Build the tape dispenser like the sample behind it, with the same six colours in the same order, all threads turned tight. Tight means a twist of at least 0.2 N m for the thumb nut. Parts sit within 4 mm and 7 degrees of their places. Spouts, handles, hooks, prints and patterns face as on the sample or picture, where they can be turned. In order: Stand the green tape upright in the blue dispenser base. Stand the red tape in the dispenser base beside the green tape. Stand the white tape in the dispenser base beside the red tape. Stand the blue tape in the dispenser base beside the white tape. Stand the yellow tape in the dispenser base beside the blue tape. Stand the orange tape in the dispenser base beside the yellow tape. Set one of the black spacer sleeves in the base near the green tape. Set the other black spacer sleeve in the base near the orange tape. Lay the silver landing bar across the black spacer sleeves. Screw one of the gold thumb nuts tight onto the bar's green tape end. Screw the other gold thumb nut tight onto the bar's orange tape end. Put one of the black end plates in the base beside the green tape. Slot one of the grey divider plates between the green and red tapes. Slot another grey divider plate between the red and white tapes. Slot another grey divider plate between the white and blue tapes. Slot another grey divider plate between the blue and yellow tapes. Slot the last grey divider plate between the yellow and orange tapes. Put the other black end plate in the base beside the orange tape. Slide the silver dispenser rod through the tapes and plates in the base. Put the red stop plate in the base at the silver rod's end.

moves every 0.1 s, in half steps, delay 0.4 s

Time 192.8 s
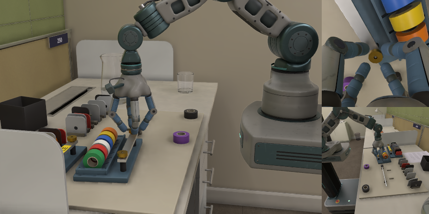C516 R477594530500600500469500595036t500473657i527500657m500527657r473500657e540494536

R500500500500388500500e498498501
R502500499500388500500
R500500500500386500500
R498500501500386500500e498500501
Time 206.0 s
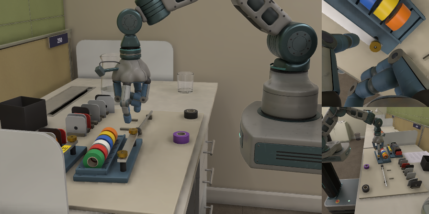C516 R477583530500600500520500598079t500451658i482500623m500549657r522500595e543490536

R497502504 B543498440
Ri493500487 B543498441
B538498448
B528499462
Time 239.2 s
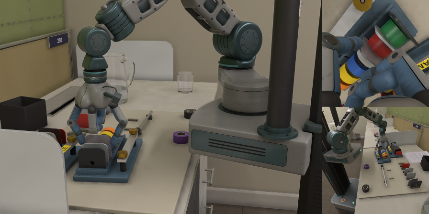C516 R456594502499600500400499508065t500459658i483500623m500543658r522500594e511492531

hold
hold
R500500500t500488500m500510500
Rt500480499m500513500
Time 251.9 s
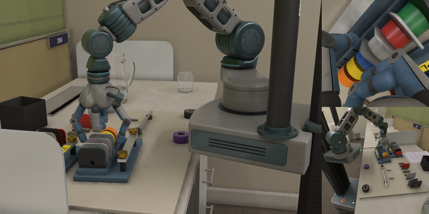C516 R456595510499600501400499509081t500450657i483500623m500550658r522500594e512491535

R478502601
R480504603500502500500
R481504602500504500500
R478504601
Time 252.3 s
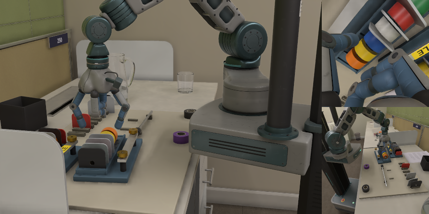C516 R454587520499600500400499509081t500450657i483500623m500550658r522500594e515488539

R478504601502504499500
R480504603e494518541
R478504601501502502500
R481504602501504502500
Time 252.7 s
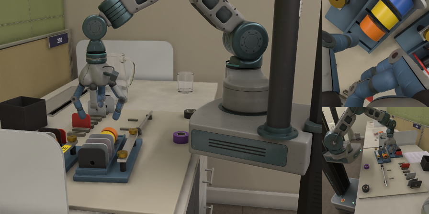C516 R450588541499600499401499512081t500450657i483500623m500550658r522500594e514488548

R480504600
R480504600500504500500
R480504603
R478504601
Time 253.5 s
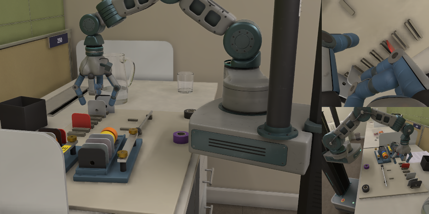C516 R441589585500600499401500516081t500450657i483500623m500550658r522500594e507496568

R487502554
R493502533
R497500515
hold
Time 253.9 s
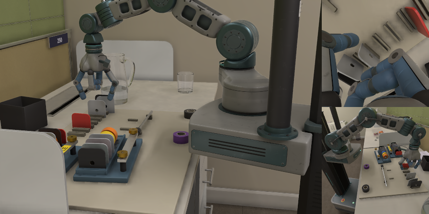C516 R438590605500600500402500518081t500450657i483500623m500550658r522500594e502503577

hold
hold
R500518500
R499536498
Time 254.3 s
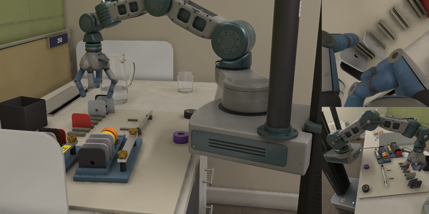C516 R436590611500600500402500518081t500450657i483500623m500550658r522500594e499506581

R499542498500502500500
R500534500
R500522500
R500512500
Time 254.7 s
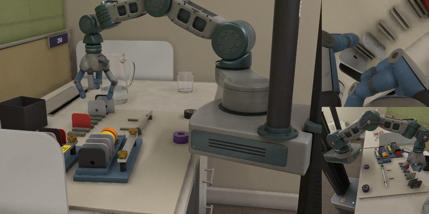C516 R436593611500600500402500518081t500450657i483500623m500550658r522500594e499507581

hold
hold
R500500500
hold
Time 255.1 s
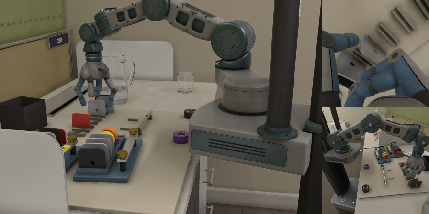C516 R436599611500600500402500519081t500450657i483500623m500550658r522500594e497510582

Rt500509501m500491500
hold
Rt500507500
hold
Rt500504499m500494499
Rt500505498m500492498
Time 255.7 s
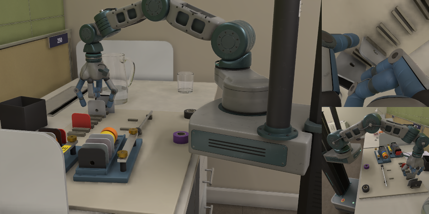C516 R436600611500600500402500519077t500452657i483500623m500548658r522500594e497510582

Rm500489497
Rt500506498m500487497
Rm500486496
Rt500507499m500485496
hold
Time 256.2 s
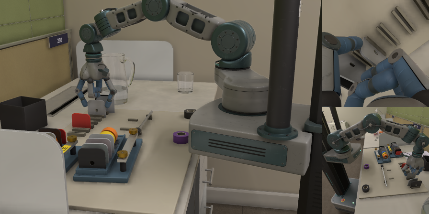C516 R436600611500600500402500519067t500458658i483500623m500544658r522500594e497510582

hold
R500476500
R500450497
R504422486
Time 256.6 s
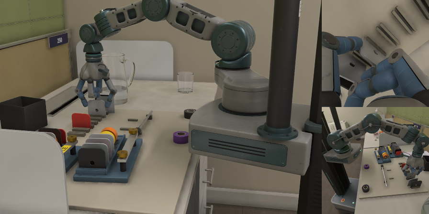C516 R436600611500600500402500519066t500458657i483500623m500542657r522500594e497510582

R508412468500498500500
R514430440
R518460414500498500500
R523484400499496498500
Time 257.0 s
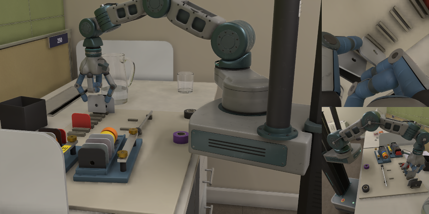C516 R436593611500600500402500519065t500457658i483500623m500541657r522500594e498507581

R523494395499496498500
R524500395499496498500
R524500395500496500500
R524500395500496500500
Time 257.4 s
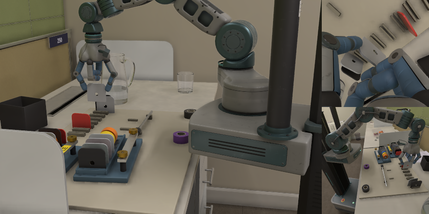C516 R439580597499600500402499518065t500457658i483500623m500541657r522500594e504497575

R525500393
R525500393499496498500
R524500395
R524500395497496500500e519492459
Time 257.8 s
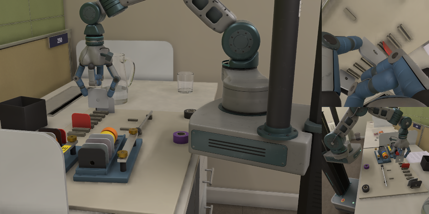C516 R444580574499600501401499515065t500457658i483500623m500541657r522500594e510489564

R524500395497496500500
R526500395500496500500
R522502396500496500500
R519500405
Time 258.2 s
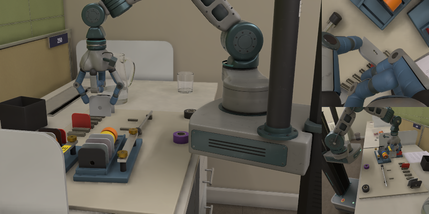C516 R449580552499600501401499513065t500457658i483500623m500541657r522500594e515485555

R518498419497498500500
R514500443499498498500
R508500465
R503498485
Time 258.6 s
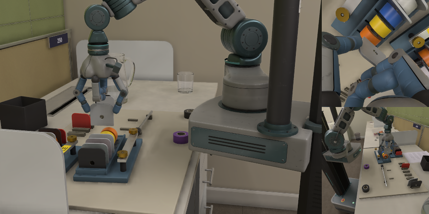C516 R454580529499600501400499510065t500457658i483500623m500541657r522500594e517483546

hold
R500500500
hold
hold
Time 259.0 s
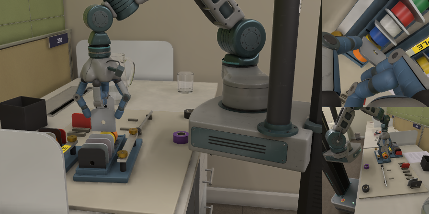C516 R457580519500600501400500509065t500457658i483500623m500541657r522500594e518482541

R500504500
R497512500
R497520500
R500526500
R500534500
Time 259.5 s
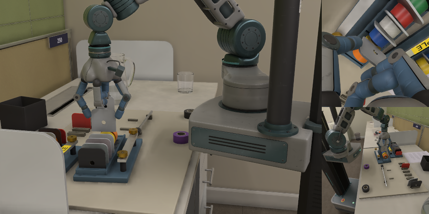C516 R457580518500600500400500509065t500457658i483500623m500541657r522500594e518482541

R500540500
R500532500
R500518500
R500506500
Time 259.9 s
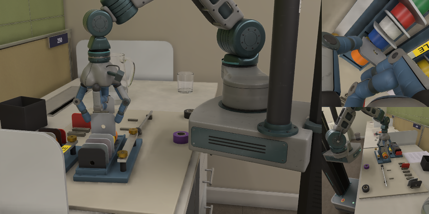C516 R457584518500600500400500509065t500457658i483500623m500541657r522500594e516484540

R500502500
hold
hold
hold
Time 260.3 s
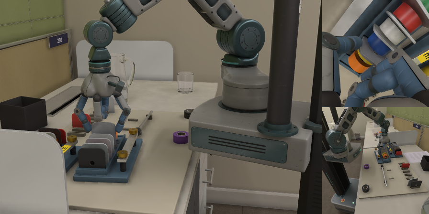C516 R457590518500600500400500509065t500457658i483500623m500541657r522500594e514486539

R500502500
hold
R501504502e506506501
R500506500
R502508499
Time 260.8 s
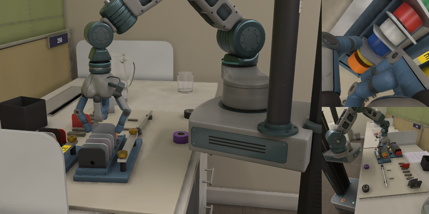C516 R457591518500600500400500509065t500457658i483500623m500541657r522500594e514486539

R500510500
R501512502
R500512500
R500512500
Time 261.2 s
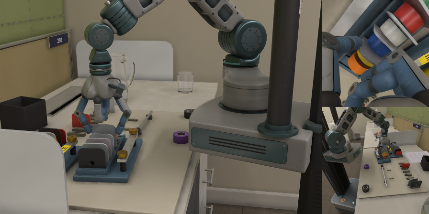C516 R457592518500600500400500509065t500457658i483500623m500541657r522500594e514487539

R500510500
hold
hold
hold
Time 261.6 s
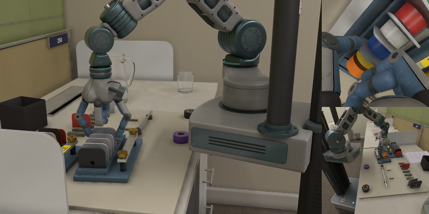C516 R457594518500600500400500509065t500457658i483500623m500541657r522500594e513488539

Rt500493500m500507500
Rt500487500m500513500
Rt500483499
Rt500494500m500508500
Rt500504500m500499500
Rt500508500
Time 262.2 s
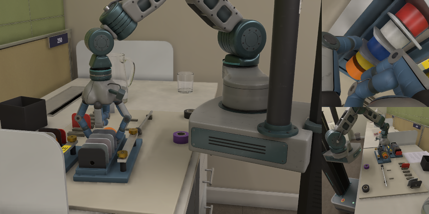C516 R457595518500600500400500509071t500454658i483500623m500544657r522500594e512489539

hold
Rm500498500
hold
hold
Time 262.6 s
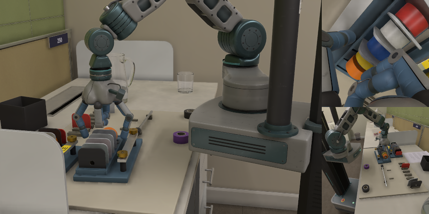C516 R457595518500600500400500509089t500445658i483500623m500553657r522500594e512489539

R498468517
R495440539
R492452570
R488484594500498500500
R484502605
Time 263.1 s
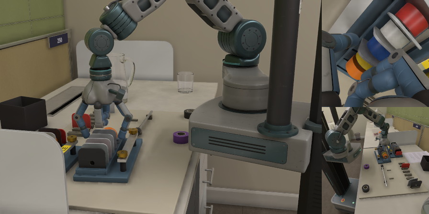C516 R457595518500600500400500509081t500450657i483500623m500550658r522500594e512489539

R483504608e496510544
R485504606e498518542
R486504608502498499500e494516543
R486504608
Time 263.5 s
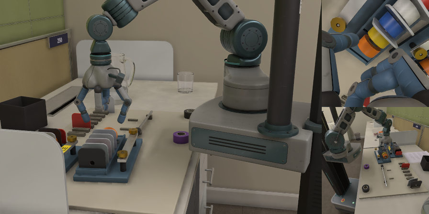C516 R455587532499600500400499508081t500450657i483500623m500550658r522500594e516485545

R485504606
R485504606
R485504606
R484504605500498500500
